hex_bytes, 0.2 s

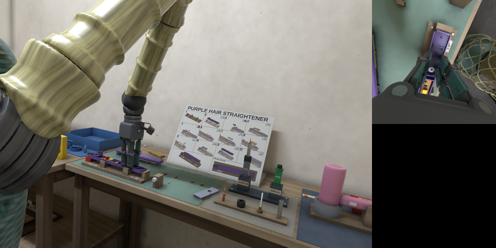R -179 307 915, 1 100 -1, -46 0 -89, 21. Base. Camera 368, 2 16 99, 99 -10 0

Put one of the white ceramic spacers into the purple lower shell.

7EF7DE732800800800D0C800800800
